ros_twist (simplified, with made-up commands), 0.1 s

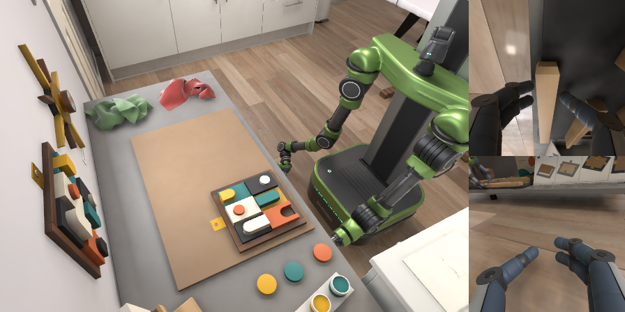R 378 -324 66, 86 40 -31, 42 -91 0, 22, tips 0 -20 145, 12 19 146, -12 19 146. L 688 172 116, 7 -36 -93, 100 0 7, 35, tips 0 26 145, 12 -26 146, -12 -26 147. Base. Camera 1030 560 1542, -26 -60 -76, -91 42 -1

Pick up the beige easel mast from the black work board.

right_twist: {linear: {x: 0.000, y: 0.000, z: 0.000}, angular: {x: 0.00, y: 0.00, z: 0.00}}
right_gripper: {position: 0.022}
right_thumb: {thumb_x: 0.000, thumb_y: 0.000, thumb_z: 0.000}
right_index: {index_x: 0.000, index_y: 0.000, index_z: 0.000}
right_middle: {middle_x: 0.000, middle_y: 0.000, middle_z: 0.000}
left_twist: {linear: {x: 0.000, y: 0.000, z: 0.000}, angular: {x: 0.00, y: 0.00, z: 0.00}}
left_gripper: {position: 0.035}
left_thumb: {thumb_x: 0.000, thumb_y: 0.000, thumb_z: 0.000}
left_index: {index_x: 0.000, index_y: 0.000, index_z: 0.000}
left_middle: {middle_x: 0.000, middle_y: 0.000, middle_z: 0.000}
cmd_vel: {linear: {x: 0.000, y: 0.000}, angular: {z: 0.00}}
